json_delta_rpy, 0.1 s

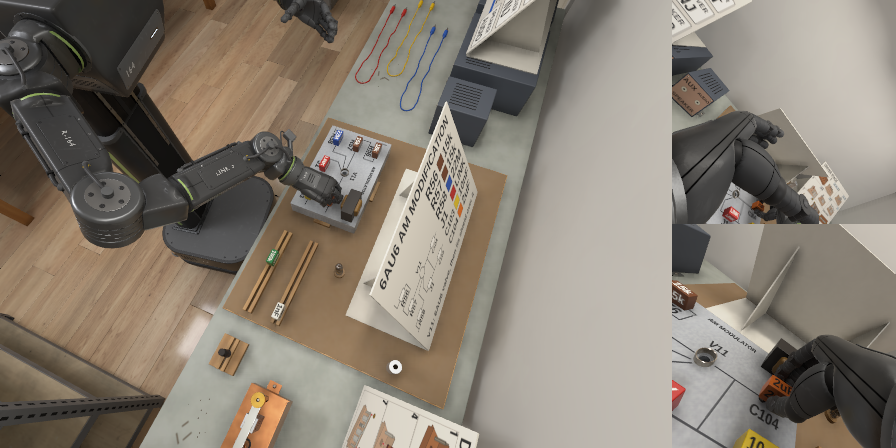R 592 -170 79, 26 8 -96, 95 -18 24, 12, tips 12 24 105, 19 48 105, 5 48 105, -8 36 47, -18 35 43. L 491 84 327, 17 -98 12, -97 -14 18, 81, tips 13 10 103, 18 -89 104, 3 -89 105, -11 -90 102, -24 -88 86. Base. Camera 714 -563 820, -12 40 -91, 97 23 -2

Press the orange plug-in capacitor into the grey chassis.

{"right": {"position": {"x": -0.1, "y": 0.0, "z": -3.0}, "grip": 0.00, "thumb": {"thumb_x": 1.0, "thumb_y": 9.0, "thumb_z": -5.0}, "index": {"index_x": -1.0, "index_y": -4.0, "index_z": -3.0}, "middle": {"middle_x": 0.0, "middle_y": -4.0, "middle_z": -3.0}}}
